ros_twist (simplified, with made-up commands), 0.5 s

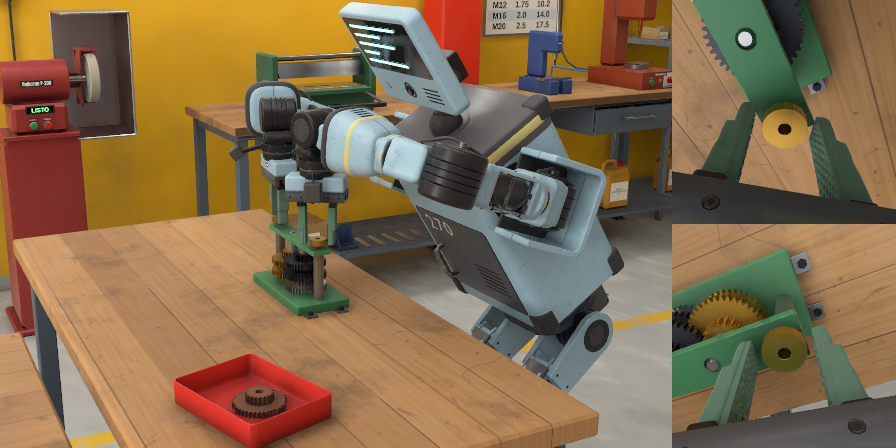R 477 -95 143, 0 0 -100, -15 -99 0, 42. L 479 88 143, 0 1 -100, -79 61 1, 42. Base. Camera 1216 1617 643, -44 -86 -27, -89 45 0

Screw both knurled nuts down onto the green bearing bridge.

right_twist: {linear: {x: 0.000, y: 0.000, z: -0.002}, angular: {x: 0.00, y: 0.00, z: 2.00}}
right_gripper: {position: 0.042}
left_twist: {linear: {x: 0.000, y: 0.000, z: -0.001}, angular: {x: 0.02, y: -0.01, z: 1.99}}
left_gripper: {position: 0.042}
cmd_vel: {linear: {x: 0.000, y: 0.000}, angular: {z: 0.000}}
